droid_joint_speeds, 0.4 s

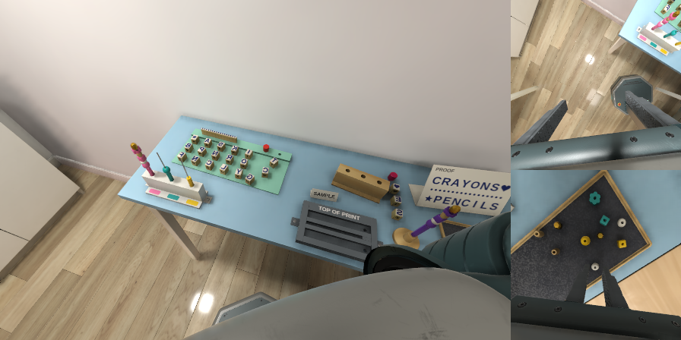R joints 93 144 -110 91 -92 72 -151, -87 -788 50, 0 0 -100, -99 -16 0, 28. L joints 117 77 -86 117 -69 114 -135, 423 456 390, 0 0 -100, 0 -100 0, 128. Torso joints 834. Base. Camera 120 -26 644, 57 -21 -80, -35 -94 0

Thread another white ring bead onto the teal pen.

[0.00, 0.00, 0.00, 0.01, 0.00, 0.00, 0.01, 0.78, 0.00, 0.00, 0.00, 0.00, 0.00, 0.00, 0.00, 0.00, 0.000, 0.000, 0.000, 0.000]
